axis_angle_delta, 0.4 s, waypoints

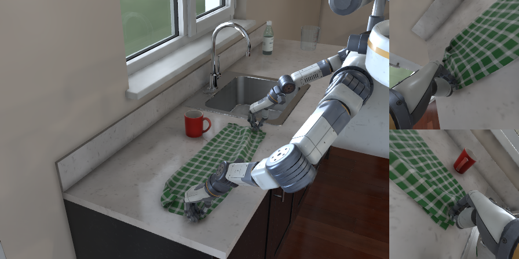R 441 -283 938, 0 0 -100, 95 31 0, 0, tips 12 45 121, 19 52 125, 3 53 125, -13 57 122, -29 59 110. L 408 304 925, 0 1 -100, -100 8 0, 0, tips 16 -44 124, 17 -56 125, 4 -51 125, -12 -48 122, -28 -50 109. Camera -48 1151 1749, 43 -77 -48, -88 -47 -2

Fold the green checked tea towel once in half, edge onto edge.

right position: 0.1 0.0 0.0; gripper: 3.6; thumb: 0.2 -2.4 0.3; index: 0.1 2.0 0.1; middle: 0.1 1.9 0.1; ring: 0.1 1.6 -0.1; little: 0.2 1.6 -0.1
left position: -0.1 0.1 -0.3; rotation: 0.29 0.94 0.16 0.4; thumb: 0.5 -3.6 -2.1; index: 0.3 2.0 -0.9; middle: 0.1 1.0 -0.5; ring: 0.0 0.0 0.0; little: 0.0 0.1 0.0
